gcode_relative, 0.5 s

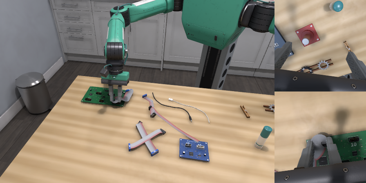R 763 -43 41, 21 17 -96, 56 -83 -2, 24. L 461 523 189, 0 0 -100, 0 -100 0, 110. Camera 1176 503 603, -56 -56 -61, -70 71 -1

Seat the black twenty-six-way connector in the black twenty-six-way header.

T1 G91 G1 X0.7 Y0.9 Z-9.8 A-2.9 B-1.8 C0.0 S24.3
T2 G91 G1 X0.4 Y0.2 Z-0.3
